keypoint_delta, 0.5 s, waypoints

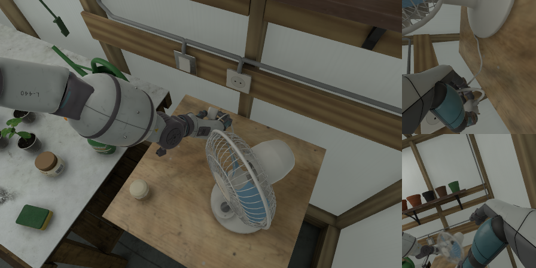R 85 389 -220, -36 49 79, 77 -33 55, 119, tips 21 -14 152, 30 130 154, 6 130 155. L -3 762 509, 11 53 84, -94 -20 26, 29, tips 22 -32 153, 33 -80 155, 6 -83 154. Camera 895, -5 86 50, 100 5 0

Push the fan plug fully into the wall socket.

R499500501 L494511496553434521524421525t506449478i496537484m500520493
